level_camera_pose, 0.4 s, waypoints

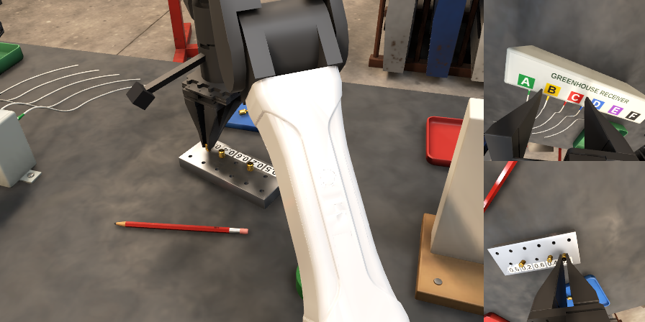R -74 408 554, 0 100 0, -78 0 62, 8. L -441 327 581, -2 100 3, -99 -2 17, 75. Camera 443, -4 63 78, 100 6 0
R482602389500600500422500562008 L390582395498600503401498517075

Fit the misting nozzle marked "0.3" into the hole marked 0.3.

R482603389501600500422501562018
